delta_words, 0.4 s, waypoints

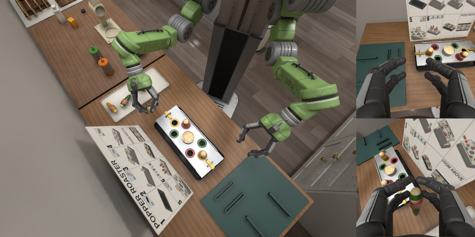R -141 627 296, 22 73 -65, -97 13 -18, 6, tips 18 -14 144, 18 9 143, -18 20 146, -18 -20 146. L 229 604 136, -60 71 -38, -53 0 85, 41, tips 18 29 146, 18 -28 146, -18 -29 146, -18 29 147. Base. Camera 1674, -3 93 37, 100 3 0

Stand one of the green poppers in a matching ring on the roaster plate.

R right 92 down 5 near 70 tipnear 17 ccw 23 close 1t500500500i500500500m500488496r500512496 L right 0 open 1t500500500i500500500m500500500r500500500 B500500500
